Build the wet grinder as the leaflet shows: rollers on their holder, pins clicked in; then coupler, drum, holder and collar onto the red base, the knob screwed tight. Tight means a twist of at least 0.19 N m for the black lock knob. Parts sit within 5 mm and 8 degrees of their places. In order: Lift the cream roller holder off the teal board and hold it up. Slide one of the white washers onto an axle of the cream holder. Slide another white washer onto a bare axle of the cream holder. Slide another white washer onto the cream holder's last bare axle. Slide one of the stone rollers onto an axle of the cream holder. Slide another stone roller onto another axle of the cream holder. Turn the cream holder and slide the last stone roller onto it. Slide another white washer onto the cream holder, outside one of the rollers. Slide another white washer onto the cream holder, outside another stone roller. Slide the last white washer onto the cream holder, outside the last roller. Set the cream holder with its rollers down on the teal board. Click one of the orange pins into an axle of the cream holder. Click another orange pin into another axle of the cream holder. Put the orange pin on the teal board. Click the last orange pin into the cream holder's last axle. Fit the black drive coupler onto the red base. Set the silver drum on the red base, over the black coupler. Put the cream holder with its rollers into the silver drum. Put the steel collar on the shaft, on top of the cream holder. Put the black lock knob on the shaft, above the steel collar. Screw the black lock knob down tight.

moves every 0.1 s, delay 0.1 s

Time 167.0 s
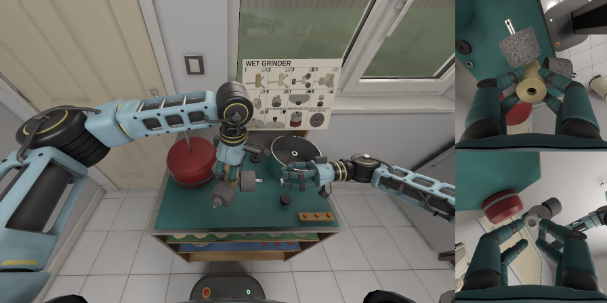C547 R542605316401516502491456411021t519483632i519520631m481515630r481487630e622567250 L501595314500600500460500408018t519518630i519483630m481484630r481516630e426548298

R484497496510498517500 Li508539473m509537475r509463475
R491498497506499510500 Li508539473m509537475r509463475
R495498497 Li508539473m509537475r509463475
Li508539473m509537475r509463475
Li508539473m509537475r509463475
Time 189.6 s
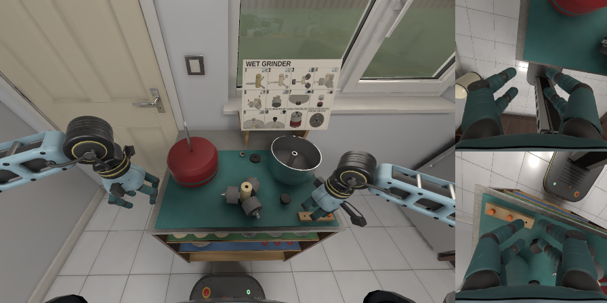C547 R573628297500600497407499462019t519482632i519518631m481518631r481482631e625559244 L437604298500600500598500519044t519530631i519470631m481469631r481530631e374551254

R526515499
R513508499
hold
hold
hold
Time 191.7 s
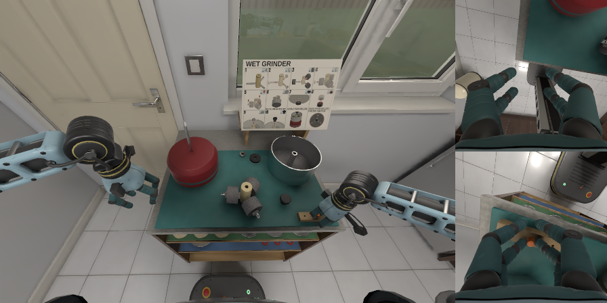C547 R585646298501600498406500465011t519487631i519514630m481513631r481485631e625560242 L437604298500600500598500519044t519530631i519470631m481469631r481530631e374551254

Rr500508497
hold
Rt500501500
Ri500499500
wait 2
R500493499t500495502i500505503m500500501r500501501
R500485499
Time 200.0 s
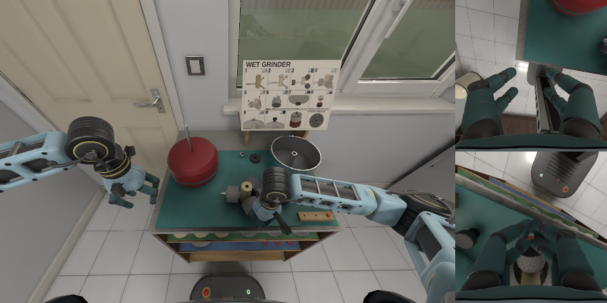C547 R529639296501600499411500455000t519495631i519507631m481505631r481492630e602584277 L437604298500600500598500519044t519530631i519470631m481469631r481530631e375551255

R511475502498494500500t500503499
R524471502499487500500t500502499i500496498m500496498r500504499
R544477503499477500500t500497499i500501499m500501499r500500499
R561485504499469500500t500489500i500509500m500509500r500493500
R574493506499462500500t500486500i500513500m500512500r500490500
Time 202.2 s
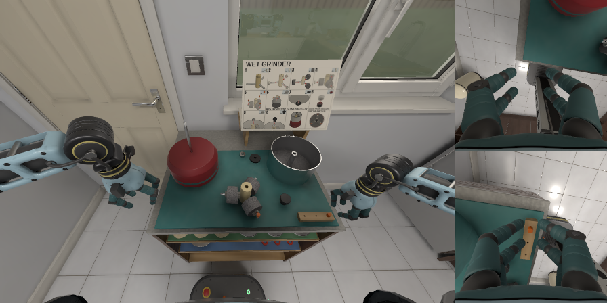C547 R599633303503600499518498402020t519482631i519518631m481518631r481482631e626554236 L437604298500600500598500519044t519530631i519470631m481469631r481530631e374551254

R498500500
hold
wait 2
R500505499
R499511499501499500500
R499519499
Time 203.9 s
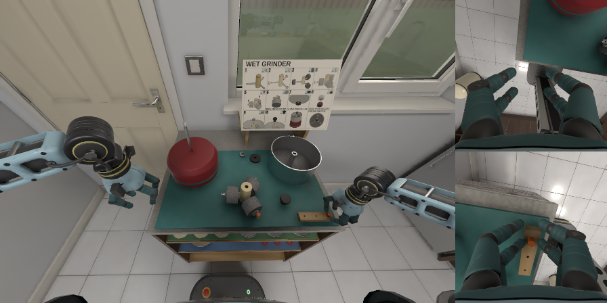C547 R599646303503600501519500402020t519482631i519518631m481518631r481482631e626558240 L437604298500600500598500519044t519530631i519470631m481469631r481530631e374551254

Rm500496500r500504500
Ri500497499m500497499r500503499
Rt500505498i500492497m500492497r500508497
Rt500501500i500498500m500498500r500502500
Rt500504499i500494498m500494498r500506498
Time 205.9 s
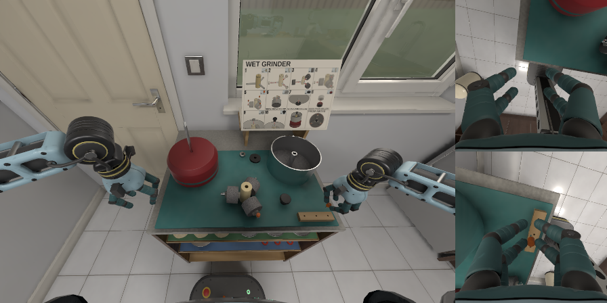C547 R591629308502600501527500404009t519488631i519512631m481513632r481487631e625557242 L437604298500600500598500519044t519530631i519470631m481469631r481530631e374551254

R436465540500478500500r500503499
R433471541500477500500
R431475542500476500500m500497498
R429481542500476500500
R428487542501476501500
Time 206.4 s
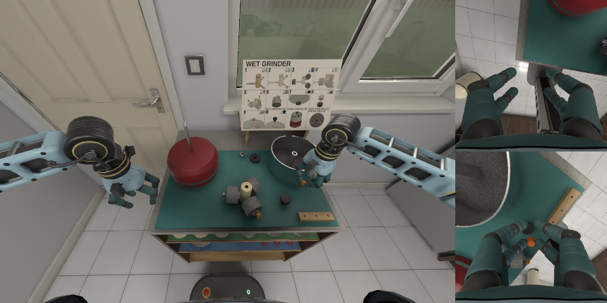C547 R564615325502600501557499418009t519488631i519512631m481513631r481487631e613566272 L437604298500600500598500519044t519530631i519470631m481469631r481530631e374551253

R430495541501476501500
R433504539501477501500m500497499
R442515533501480500500r500504498
R455527526502485500500
R471538516502490500500
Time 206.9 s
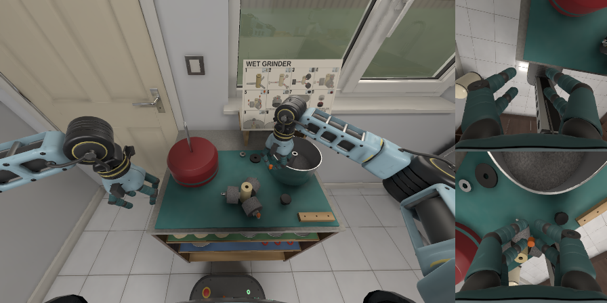C547 R538615341502600500579499439009t519488631i519512631m481513631r481487631e592569290 L437604298500600500598500519044t519530631i519470631m481469631r481530631e375551253

R485547508m500496499
R495546503
R499539500r500504499
R501527499
Rm500496499
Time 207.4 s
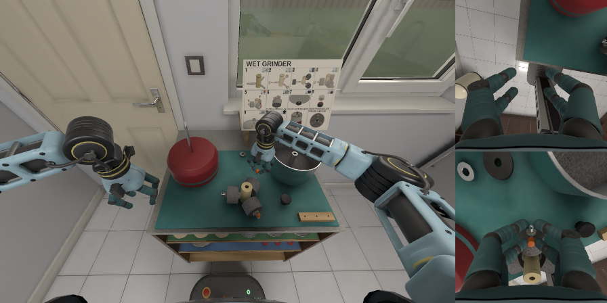C547 R532631344502600501583499445009t519488631i519512631m481513631r481487631e587575291 L437604298500600500598500519044t519530631i519470631m481469631r481530631e375551253

hold
hold
hold
Rm500495499
hold
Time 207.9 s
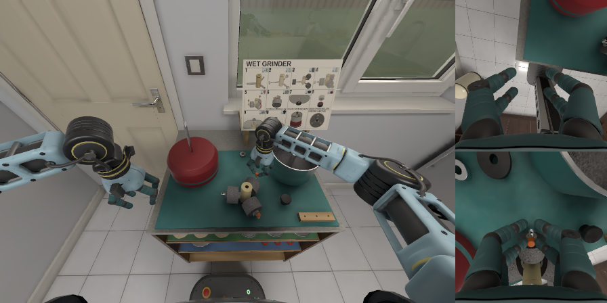C547 R532634344501600502583500444009t519488631i519512631m481513631r481487631e587576291 L437604298500600500598500519044t519530631i519470631m481469631r481530631e375551253

hold
R501500499
R502500499
Rr500505499
hold
hold
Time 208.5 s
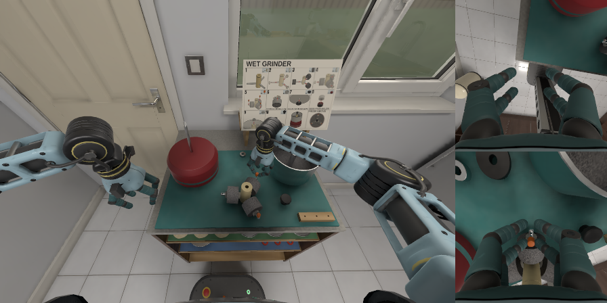C547 R532634344501600502583500444009t519488631i519512631m481513632r481487631e587576291 L437604298500600500598500519044t519530631i519470631m481469631r481530631e375551253

hold
R500501498r500505498
R500503498m500495498
R500505498501500501500
R500505498
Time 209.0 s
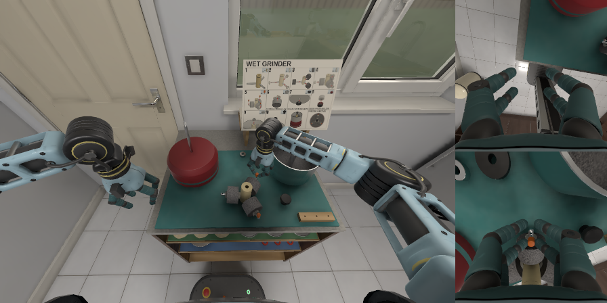C547 R532635344501600502583500444009t519488631i519512631m481513632r481487631e587576291 L437604298500600500598500519044t519530631i519470631m481469631r481530631e375551253

R500506498
R500506499r500505498
R500507499
R501507499
R501506499
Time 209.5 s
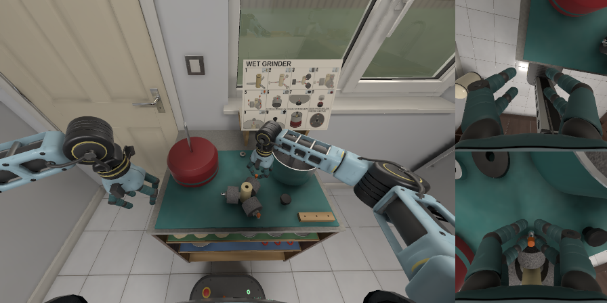C547 R532638344501600503583501444009t519488631i519512631m481513631r481487631e587577290 L437604298500600500598500519044t519530631i519470631m481469631r481530631e375551253

R501505499m500495498r500505498
hold
Rm500495498r500505498
hold
hold
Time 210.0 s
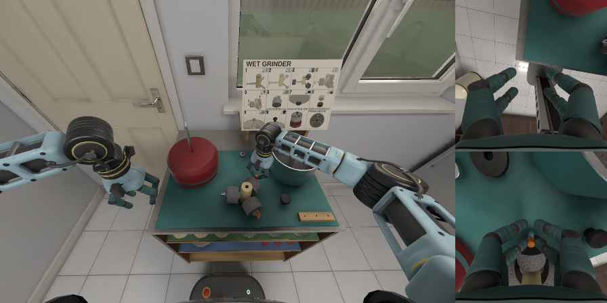C547 R532639344500600503583501444009t519488631i519512631m481512631r481487631e587578290 L437604298500600500598500519044t519530631i519470631m481469631r481530631e375551253

R500500499t500495500i500505500m500501498r500499498
R500499499m500502498
Rm500503499r500498499
R501497499m500503500r500498500
R501492499500500499500m500503501r500497501
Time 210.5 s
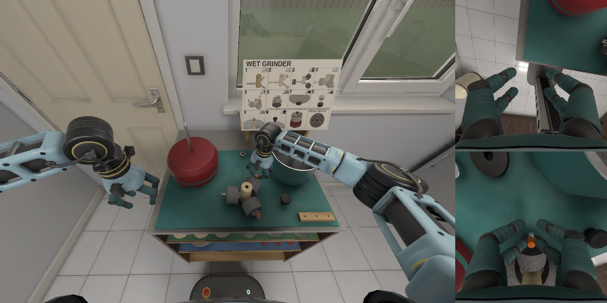C547 R532639344501600503583501444018t519483631i519517631m481515629r481486629e587578290 L437604298500600500598500519044t519530631i519470631m481469631r481530631e375551253

R501487499t500504500i500496500m500499501r500501501
R501485500m500498501r500502501
R501487500
Ri500496499m500498500r500502500
Rt500509496i500486494m500487495r500512495
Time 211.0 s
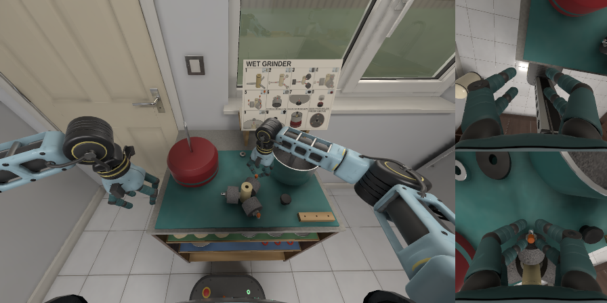C547 R532634344501600503583500444011t519486631i519513631m481514631r481486631e587576291 L437604298500600500598500519044t519530631i519470631m481469631r481530631e375551253

Rt500503499i500496498m500497499r500503499
Rt500507498i500489496m500489496r500511496
Rt500500502i500501503m500501503r500499503
Ri500501503
Rt500501502i500501503m500500503r500499503
Rt500504501i500497501m500497501r500503501
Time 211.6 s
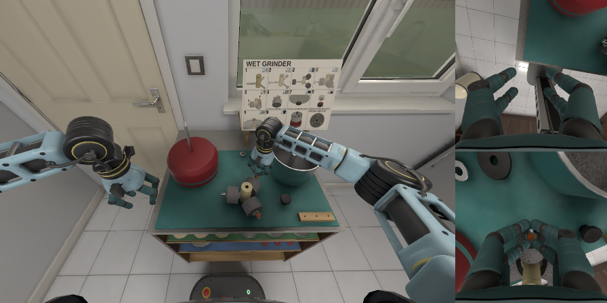C547 R532634344501600502583500444000t519491631i519507631m481509631r481492631e587576291 L437604298500600500598500519044t519530631i519470631m481469631r481530631e375551253

Ri500497500m500496500r500504500
Rt500510495i500485493m500485493r500515493
Rt500514493i500479489m500479489r500521489
Rt500507496i500488495m500489495r500511495
Rt500503499i500493498m500494498r500505498
Rt500502499i500494498m500495498
Ri500495498m500495498r500504498
Ri500495497
R500500498m500495497
R500502497499500500500
R499504497t500503498
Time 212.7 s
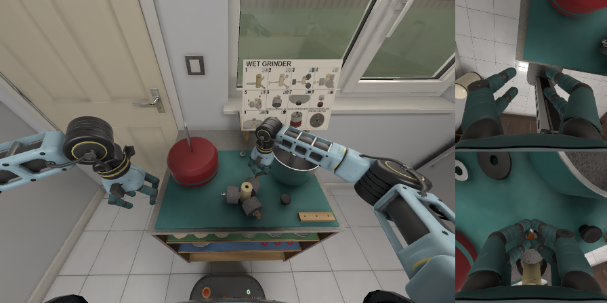C547 R532634344501600502583500444000t519493631i519506631m481506631r481494631e587576291 L437604298500600500598500519044t519530631i519470631m481469631r481530631e375551253

R500505498m500496498
R500507499
R501508500t500502499r500504498
R501510500i500496498
R502512500
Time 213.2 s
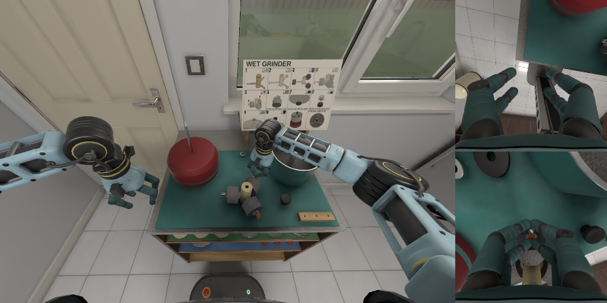C547 R532637344501600501583499444000t519493631i519506631m481506631r481494631e587577291 L437604298500600500598500519044t519530631i519470631m481469631r481530631e375551253

R502511500m500496498
R502511500
R501512500
R501511500r500503499
hold
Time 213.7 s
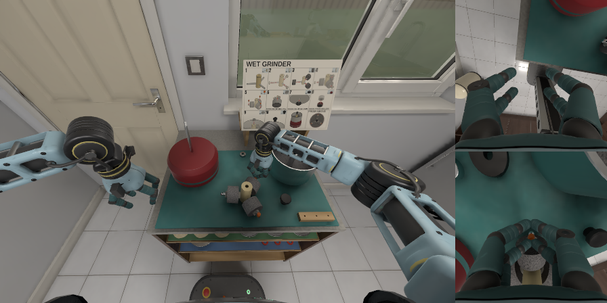C547 R532639345501600501583500444000t519493631i519506631m481507630r481494630e586578291 L437604298500600500598500519044t519530631i519470631m481469631r481530631e375551254

R502509499t500502499m500496499r500503499
hold
Rm500497499
hold
Rr500503499
R502507499
R502498499501499499500
R502486498
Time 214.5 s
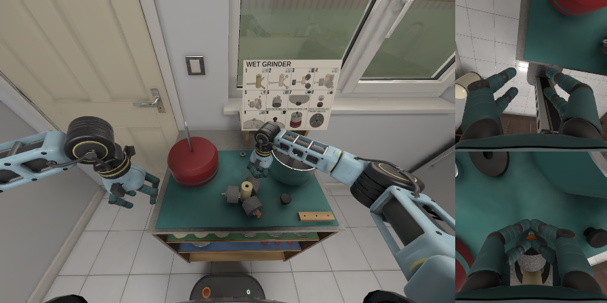C547 R532639345501600501583500444000t519493631i519506631m481507629r481494629e586578292 L437604298500600500598500519044t519530631i519470631m481469631r481530631e375551254

R504471494502498499500
R507458487502495499500t500502499i500497498
R513450475501490499500t500498500i500501499m500501500r500499500
R519448464500486499500t500491500i500510500m500509501r500491501
R525448455499482499500t500487500i500515500m500514501r500486501
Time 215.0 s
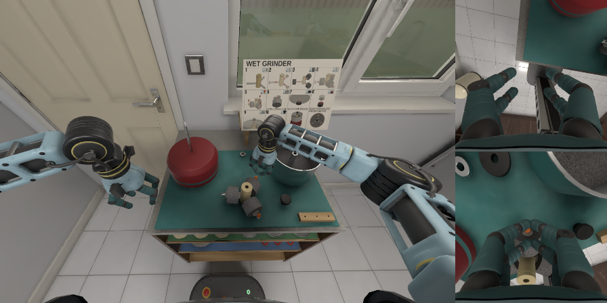C547 R534626340502600503587500450000t519492631i519506630m481507630r481493630e594572288 L437604298500600500598500519044t519530631i519470631m481469631r481530631e375551253

R529451448498479499500i500513501
R533456443498476499500m500507500
R535462439497475499500t500499500i500503500r500497500
R536468436497473500500
R536474434497473500500i500499500r500501500
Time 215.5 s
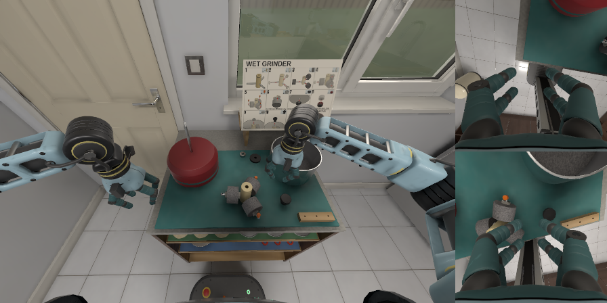C547 R546608319501600504598499479024t519480631i519520631m481520631r481480631e611565275 L437604298500600500598500519044t519530631i519470631m481469631r481530631e375551253

R536483434497473500500m500499500
R534490437497474499500t500501500
R529496448497478499500r500501500
R522499461497483499500i500499500m500499500r500501500
R513500477
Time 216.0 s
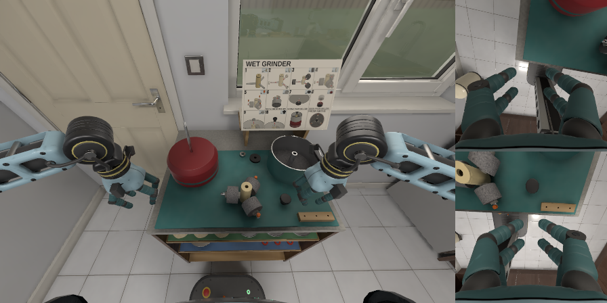C547 R559603296501600502599499513021t519481631i519519631m481519631r481481631e623558253 L437604298500600500598500519044t519530631i519470631m481469631r481530631e374551254

R506500489498495500500
hold
hold
hold
hold
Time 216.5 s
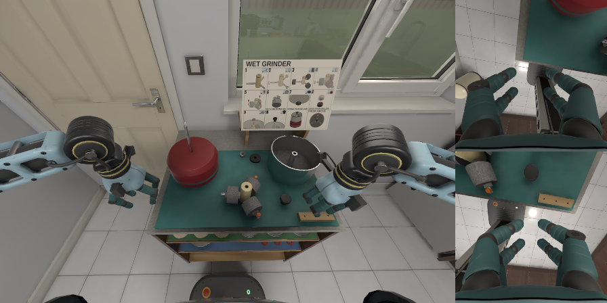C547 R561603292501600500598499520020t519481631i519518631m481518631r481482631e624557249 L437604298500600500598500519044t519530631i519470631m481469631r481530631e375551254

hold
B499500500
R500500499 B493503500
B482508500
B468514500
B457519500
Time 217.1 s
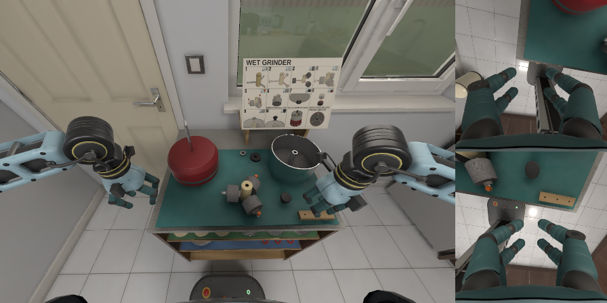C548 R561603290501600500598500520020t519481631i519518631m481518631r481482631e622556244 L437604297500600499598500519044t519530631i519470631m481469631r481530631e372550248

B450522501
B446523501
B445523500
B449522500
B456520500
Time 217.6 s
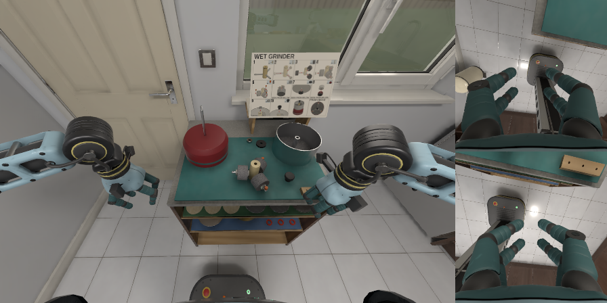C547 R562603292501600500598499519020t519481631i519518631m481518631r481482631e625557250 L437604298500600500598500519044t519530631i519470631m481469631r481530631e375551254

B465515500
B477510500
hold
hold
hold
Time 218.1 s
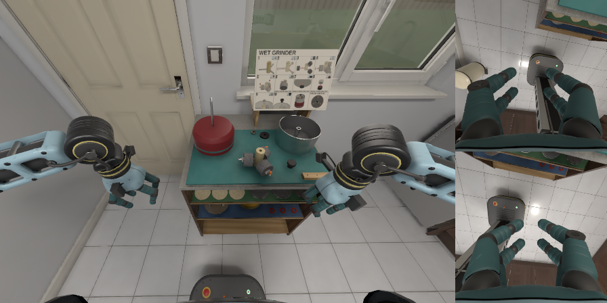C547 R562602292501600501598499520020t519481631i519518631m481518631r481482631e625557252 L437604299501600500598499519044t519530631i519470631m481469631r481530631e375551256

hold
hold
hold
hold
hold
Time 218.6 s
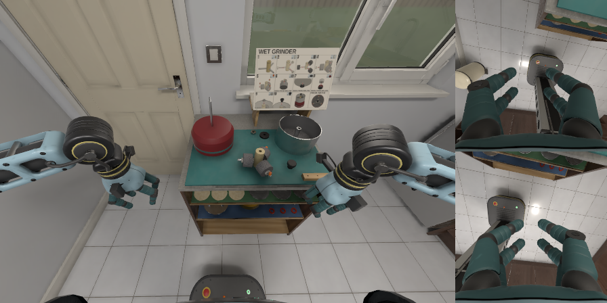C547 R562603292501600500598499519020t519481631i519518631m481518631r481482631e624557249 L437604298500600500598500519044t519530631i519470631m481469631r481530631e375551254

hold
hold
R500502498 L500502498
R500506498e500507500 L500506498e500507500
R500511498e500512501 L500511498e500512500
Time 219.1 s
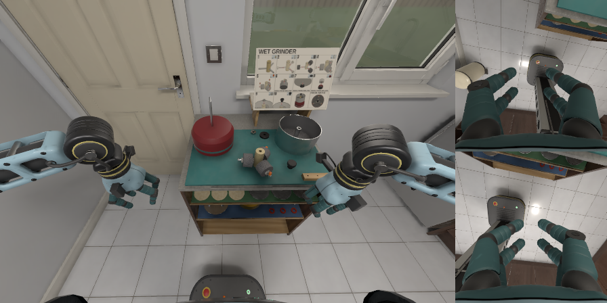C547 R562603292501600500598499519020t519481631i519518631m481518631r481482631e624557249 L437604298500600500598500519044t519530631i519470631m481469631r481530631e375551254

R500515499e500517501 L500515499e500517500
R500518500e500520501 L500519500e500519501
R500523499e500524501 L500523499e500524501
R500527499e500527500 L500527499e500527500
R500531499e500530500 L500531499e500530500
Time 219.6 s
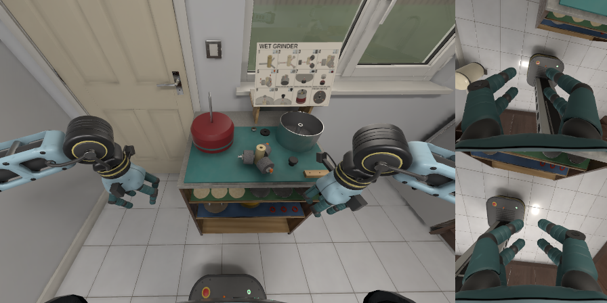C547 R562603292501600500598499520020t519481631i519518631m481518631r481482631e624558249 L437604298500600500598500519044t519530631i519470631m481469631r481530631e375552254

R500534499e500532500 L500534499e500532500
R500535499e500532500 L500535499e500532500
R500533499e500532500 L500533499e500532500
R500532499e500531500 L500532499e500531500
R500532499e500531500 L500532499e500531500
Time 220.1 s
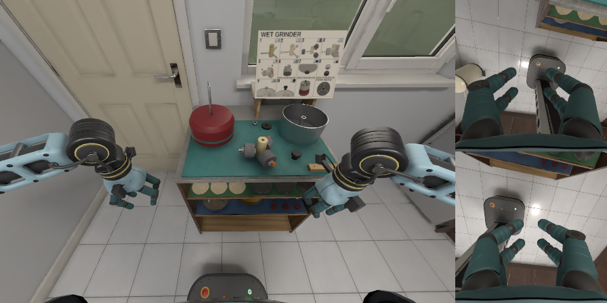C547 R562604292501600500598499520020t519481631i519518631m481518631r481482631e624558249 L437605298500600500598500519044t519530631i519470631m481469631r481530631e375552254

R500531499e500531500 L500531499e500531500
R500530499e500531501 L500530499e500531500
R500529499e500532501 L500529499e500531500
R500530499e500532501 L500530499e500531500
R500530499e500532501 L500530499e500531500
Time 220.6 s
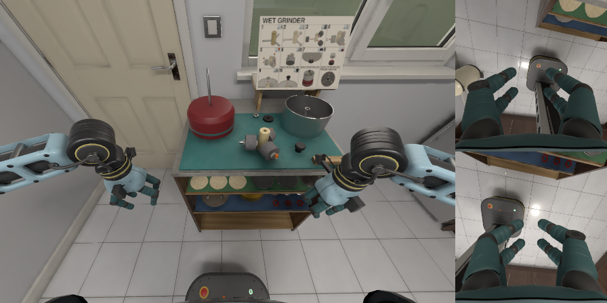C547 R562604292501600500598499520020t519481631i519518631m481518631r481482631e624557249 L437605298500600500598500519044t519530631i519470631m481469631r481530631e375551254

R500531499e500531501 L500531499e500531500
R500531499e500531501 L500531499e500531500
R500531499e500531501 L500531499e500531500
R500532499e500531500 L500531499e500532500
R500530499e500531501 L500530499e500531500
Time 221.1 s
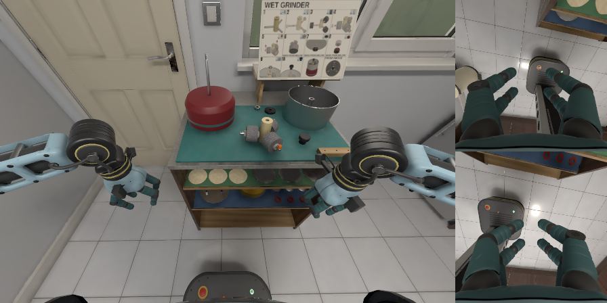C547 R562604292501600500598499520020t519481631i519518631m481518631r481482631e624558249 L437605298500600500598500519044t519530631i519470631m481469631r481530631e375552254

R500530499e500531501 L500530499e500531500
R500530499e500531501 L500530499e500531500
R500531499e500532501 L500531499e500531500
R500531499e500532501 L500531499e500531500
R500531499e500532501 L500531500e500531500
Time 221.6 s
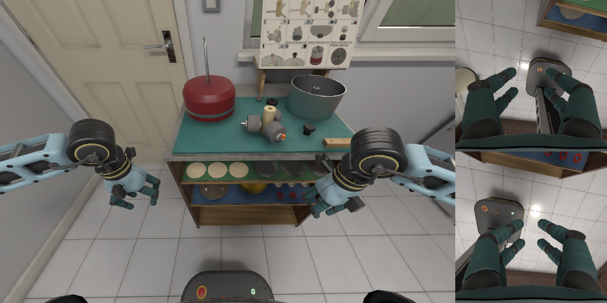C547 R562604292501600500598499520020t519481631i519518631m481518631r481482631e624558249 L437605298500600500598500519044t519530631i519470631m481469631r481530631e375552254

R500530499e500531501 L500530500e500531500
R500530499e500531501 L500530500e500531500
R500531499e500531501 L500531499e500531500
R500530499e500531501 L500530499e500531500
R500531499e500531501 L500531499e500531500
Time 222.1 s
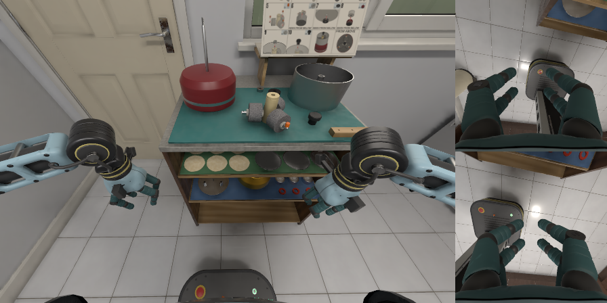C547 R562604292501600500598499520020t519481631i519518631m481518631r481482631e624557249 L437605298500600500598500519044t519530631i519470631m481469631r481530631e375551254

R500530499e500531501 L500530499e500531500
R500531499e500531501 L500531499e500532500
R500530500e500531501 L500530499e500531500
R500531500e500531501 L500531499e500531500
R500530499e500531501 L500530499e500531500
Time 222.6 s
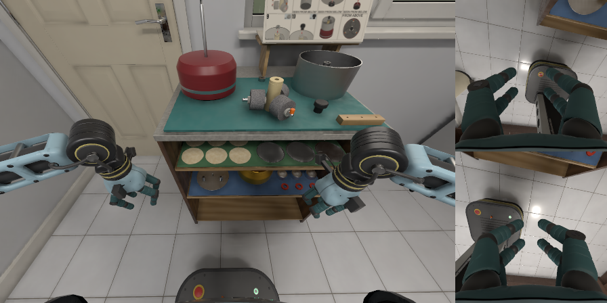C547 R562604292501600500598499520020t519481631i519518631m481518631r481482631e624557249 L437605298500600500598500519044t519530631i519470631m481469631r481530631e375551254

R500530499e500531501 L500530500e500531500
R500528499e500531501 L500528500e500531500
R500526499e500531501 L500526499e500530500
R500522499e500528501 L500522499e500526500
R500518499e500522501 L500518499e499521500
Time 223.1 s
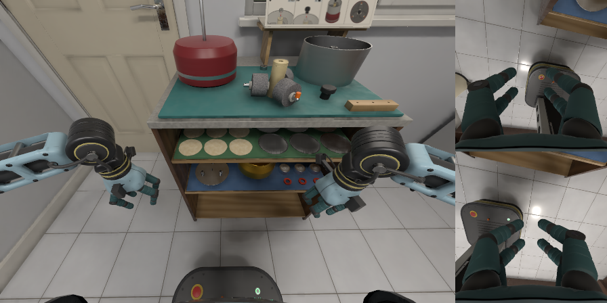C547 R562603292501600500598499520020t519481631i519518631m481518631r481482631e624557249 L437604298500600500598500519044t519530631i519470631m481469631r481530631e375551254

R500513500e500515501 L500513499e500515500
R500509500e500509501 L500509499e499510500
hold
hold
hold
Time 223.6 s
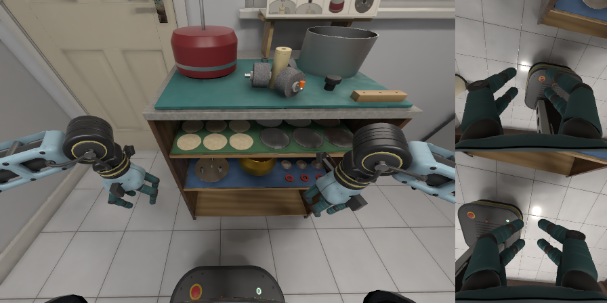C547 R562603292501600500598499520020t519481631i519518631m481518631r481482631e624557250 L437603298500600500598500519044t519530631i519470631m481469631r481530631e375551254

hold
L505505497498501500500t500492500i500508500m500508500r500492500
L511512494496503501500t500497500i500505500m500505500r500495500
L521523489493506502500t500488497i500520495m500519495r500481495
L529533485490508503500t500496500i500505500m500504500r500496500
L536542481487510503500i500504501m500503501r500497501
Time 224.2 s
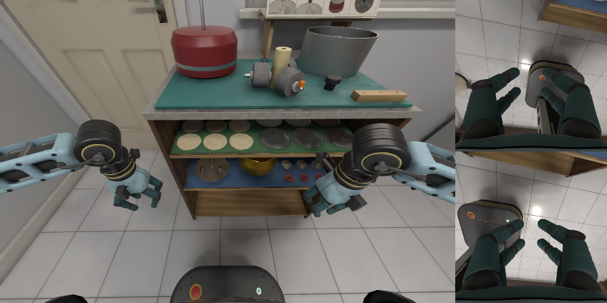C547 R562603292501600500598499520020t519481631i519518631m481518631r481482631e624557250 L440607296499600496599501516032t519525630i519476631m481476630r481523630e376551258

L540546479485510503500t500499501i500503500m500502501r500498501
L542549478484511503500t500487496i500520492m500520493r500480493e538514553
L543549477484511503500t500496499i500506498m500506498r500494498e544520551
L543549476485511503500t500502501i500495502m500496502r500505502e549524547
L543548473485511502500m500489504r500512504
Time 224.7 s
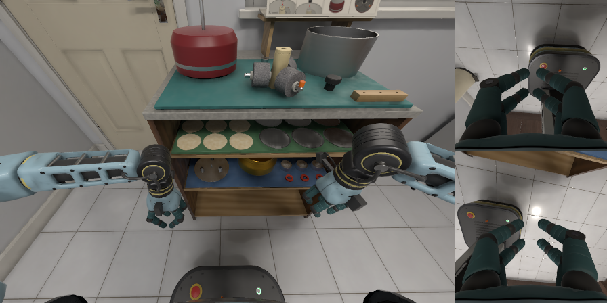C547 R562603292501600500598499520020t519481631i519518631m481518631r481482631e624557249 L457627287491596474600509499006t519514629i519492627m481491627r481509627e393558282

L541545469485511501500i500490503
L540543464485510500500
L539540460485509500500
L538539457485509499500
L537537455485509499500
